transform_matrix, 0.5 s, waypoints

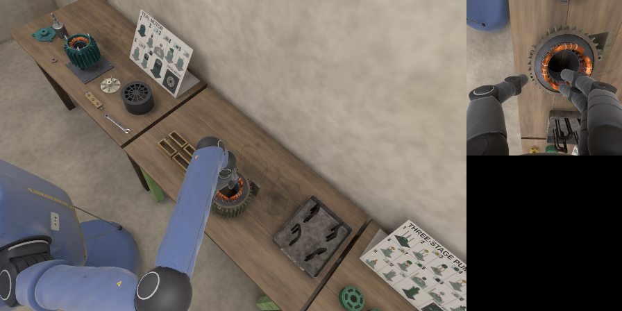R 762 -197 218, 0 1 -100, 95 32 1, 61, tips 0 -43 177, 15 41 178, -15 40 178. Base. Camera 516 -570 1360, 28 38 -88, 88 -46 8
matrix: -0.321 0.947 0.005 0.762 0.947 0.321 0.006 -0.197 0.004 0.006 -1.000 0.218; gripper: 0.061; thumb: 0.000 -0.043 0.177; index: 0.015 0.041 0.178; middle: -0.015 0.040 0.178
base: 0.000 0.000 0.000

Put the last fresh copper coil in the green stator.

matrix: -0.325 0.946 0.001 0.732 0.946 0.325 -0.006 -0.281 -0.006 -0.001 -1.000 0.282; gripper: 0.069; thumb: 0.000 -0.047 0.177; index: 0.015 0.046 0.178; middle: -0.015 0.046 0.178
